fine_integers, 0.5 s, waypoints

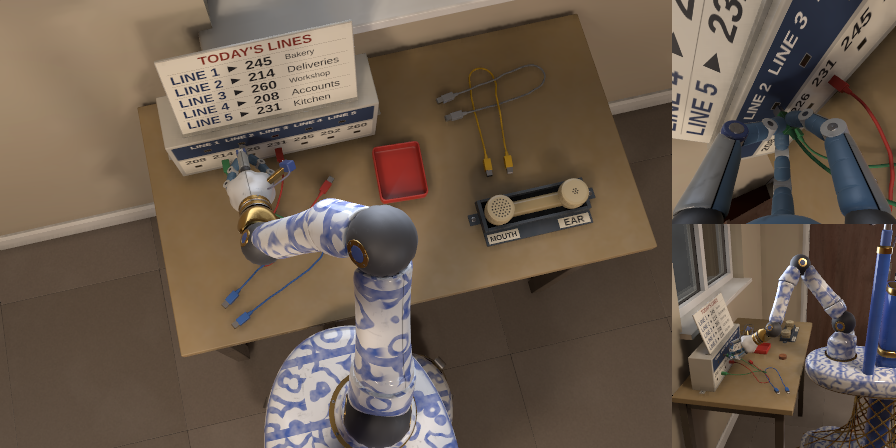R 581 132 127, 82 3 -57, -57 -2 -82, 5, tips 0 -6 143, 12 4 146, -13 4 145. Base. Camera 72 58 1510, 24 -5 -97, -22 -97 -1
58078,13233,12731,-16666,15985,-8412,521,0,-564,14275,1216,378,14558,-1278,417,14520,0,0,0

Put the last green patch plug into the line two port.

59231,13161,12653,-16665,15991,-8410,0,0,-146,14055,-1278,-138,13057,1025,-175,13123,12,0,-2
